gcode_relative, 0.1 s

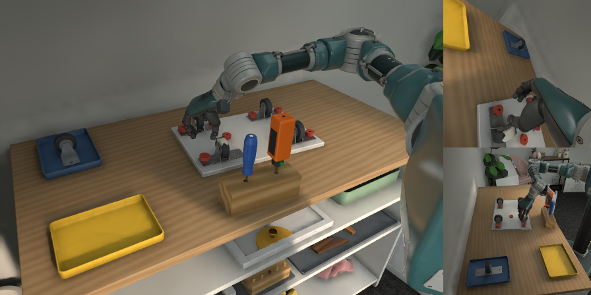R 557 -261 107, 2 -21 -98, 99 10 -1, 37, tips 15 21 125, 24 73 126, 7 73 125, -10 40 66, -21 39 59. Base. Camera 232 443 557, 30 -79 -54, -93 -37 3

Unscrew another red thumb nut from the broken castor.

G91 G1 X-1.0 Y-0.1 Z-0.1 A0.1 B-0.1 C-0.3 S37.0
